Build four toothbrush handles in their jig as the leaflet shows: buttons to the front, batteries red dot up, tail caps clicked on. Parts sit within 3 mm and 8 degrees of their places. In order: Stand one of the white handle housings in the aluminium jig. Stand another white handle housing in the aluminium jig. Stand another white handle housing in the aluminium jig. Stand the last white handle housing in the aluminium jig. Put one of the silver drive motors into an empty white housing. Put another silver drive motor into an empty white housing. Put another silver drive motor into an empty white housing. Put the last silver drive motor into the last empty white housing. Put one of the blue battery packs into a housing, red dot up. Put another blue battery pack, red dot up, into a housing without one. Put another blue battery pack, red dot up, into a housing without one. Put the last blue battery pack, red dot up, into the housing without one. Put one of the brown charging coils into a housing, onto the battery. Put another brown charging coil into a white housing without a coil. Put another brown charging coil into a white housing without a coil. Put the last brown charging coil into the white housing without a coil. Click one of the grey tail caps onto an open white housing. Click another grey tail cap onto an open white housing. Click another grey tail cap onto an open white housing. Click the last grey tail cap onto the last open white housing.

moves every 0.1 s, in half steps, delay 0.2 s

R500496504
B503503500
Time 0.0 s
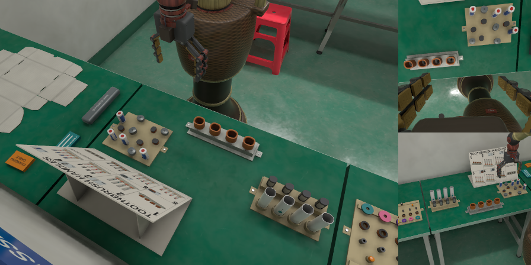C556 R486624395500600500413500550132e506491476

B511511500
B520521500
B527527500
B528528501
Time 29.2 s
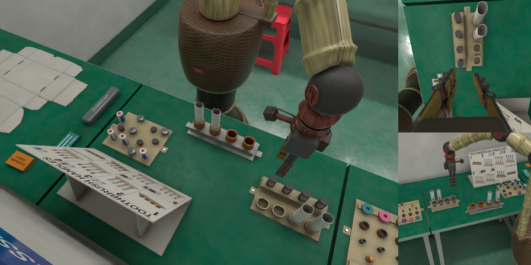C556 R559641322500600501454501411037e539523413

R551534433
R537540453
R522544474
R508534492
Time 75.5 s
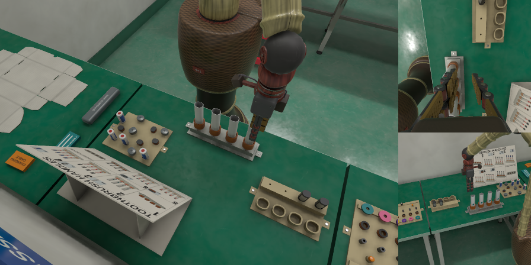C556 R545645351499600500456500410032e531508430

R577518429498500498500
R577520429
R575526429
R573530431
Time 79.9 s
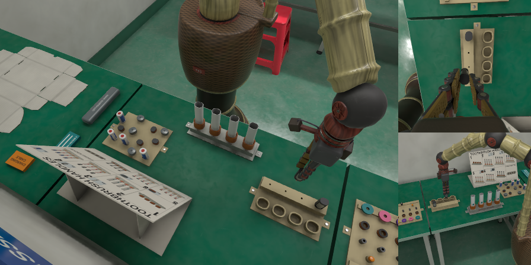C556 R572650326501600499455500411019e545525413

R427450581
R427450583
R425454583
R425456585
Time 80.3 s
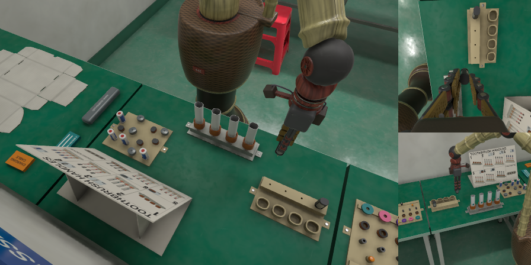C556 R558639342501600499455499411019e537510427

R423462585
R425470581
R431480575502498502500
R445500563
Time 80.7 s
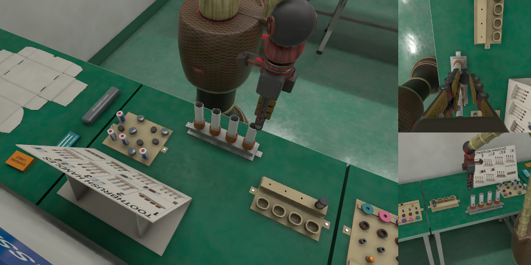C556 R543631358501600499455499411019e529499442

R459520547
R478538528
R490546510
R496542506
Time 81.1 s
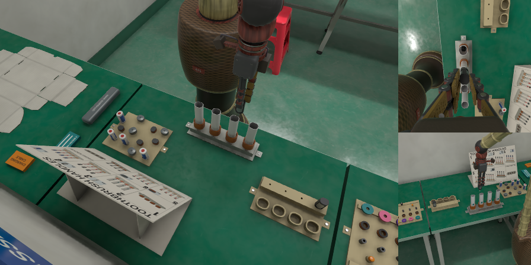C556 R531632371500600499456500410019e524495450

R498526504
hold
hold
R500496504
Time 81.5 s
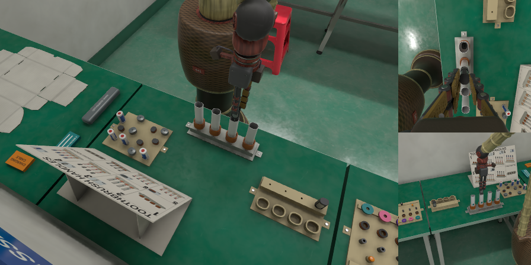C556 R530640372500600500456500410019e524497447

hold
hold
hold
R498498502
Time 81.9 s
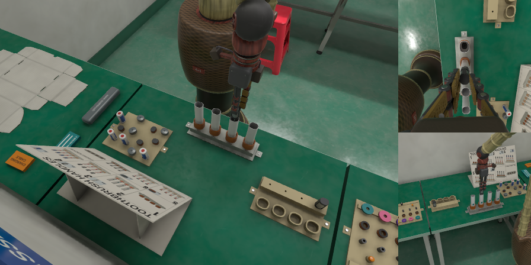C556 R530640372500600500456500410019e524498447

R498502502
R498506502500500498500
R498508502
R498508502
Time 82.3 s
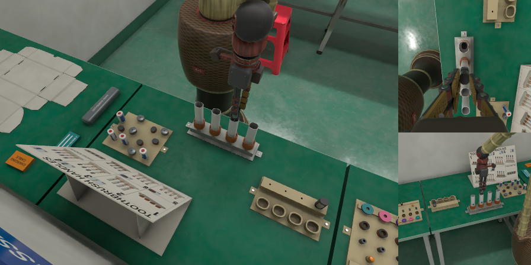C556 R530641372500600500456500410019e524498446

R498508502
R500506502
R500506502
R500508502
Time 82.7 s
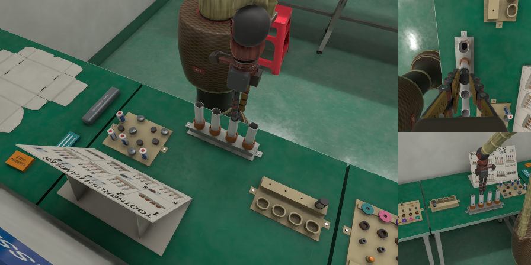C556 R530643372501600500456501410019e524499445

R500508504
R498508504
R498508504
R500508502
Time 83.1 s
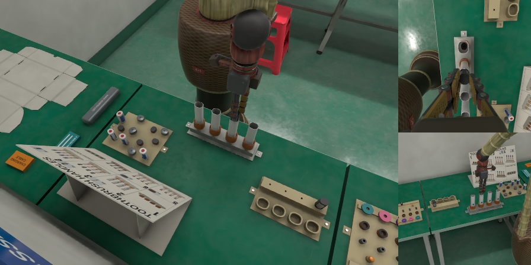C556 R530645372501600500456500410019e524500443

R500508502
R500508502
R498508504
R500508504
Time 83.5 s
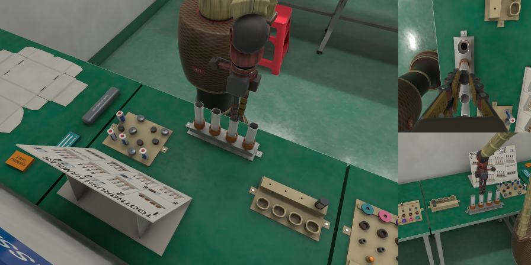C556 R530648371501600500456500410019e524501442

R500508504
R500506502500500500512
hold
hold
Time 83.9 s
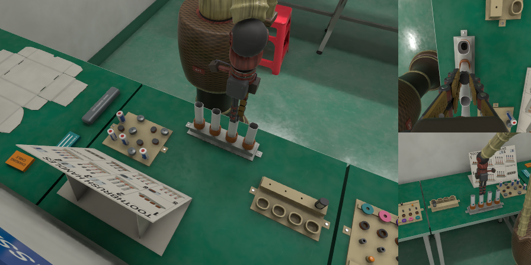C556 R530650372501600500456500410019e524502441

hold
hold
hold
hold
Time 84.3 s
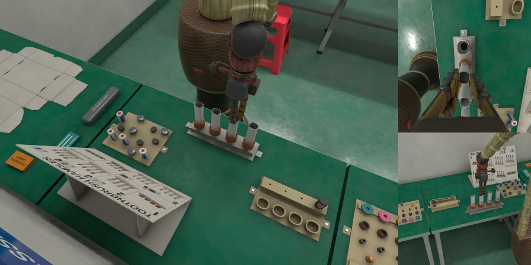C556 R530651372501600500456501410026e524503440

hold
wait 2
R500486502
R502474500
R516462486
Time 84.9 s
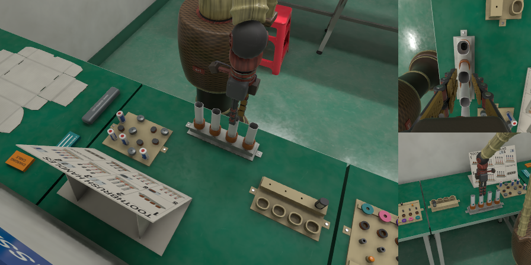C556 R530651372501600500456501410032e524503440

R532460470
R555470447
R571484431
R581498423
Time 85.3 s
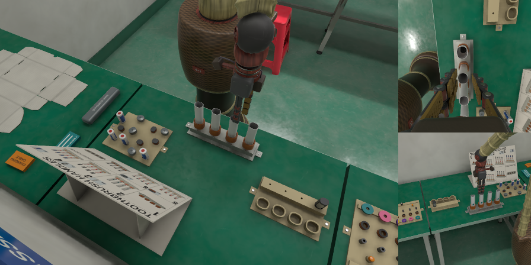C556 R533645368501600500456500410032e525501442

R583502421
R583510423498502500500
R583512423
R581514423
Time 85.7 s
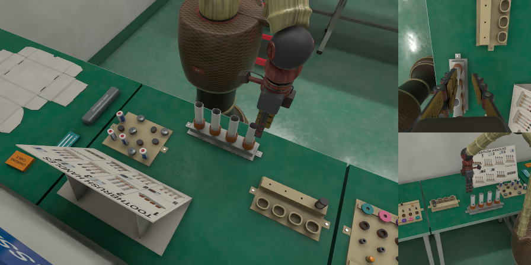C556 R549644353500600501456501410032e533507431

R581516421
R581518421
R581522423
R581524423
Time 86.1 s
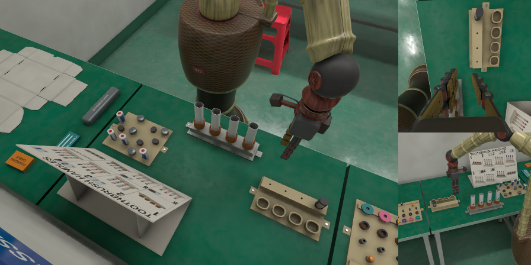C556 R566647336499600501455500411032e542518419

R579530425
R575538431
R565546439
R545552457
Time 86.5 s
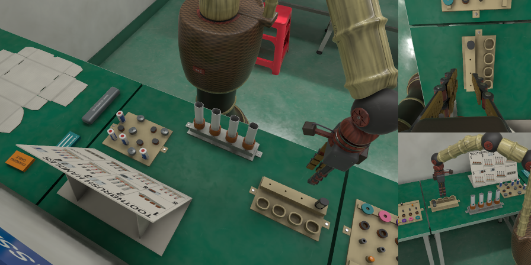C556 R583653320499600501455501411032e552534408

R524550474
R508538492
R502522500
R498508504
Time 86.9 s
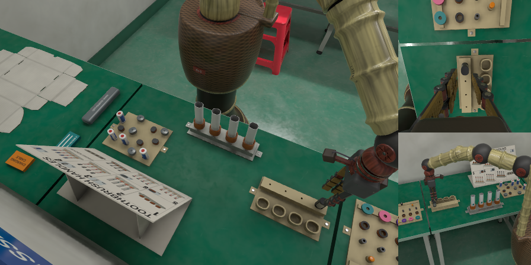C556 R593664310499600501455501411032e558552400

R498502504
hold
hold
R500502504500502500500
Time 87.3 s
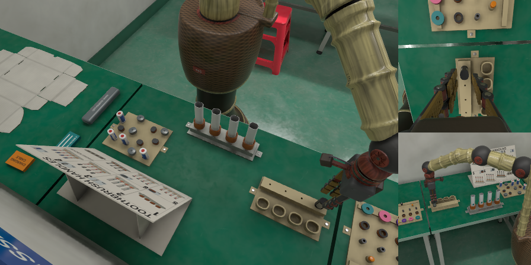C556 R594667309500600500455500411032e558554399

R500508504
R500518504
R498522504
R498520504
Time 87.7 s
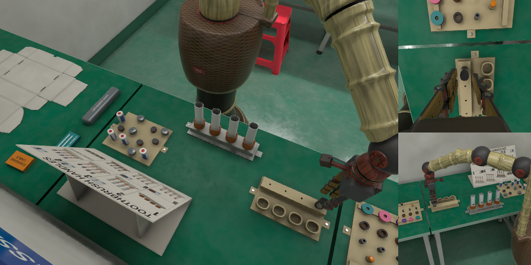C556 R594669309500600500454500411032e558555399

R498512504
hold
hold
hold
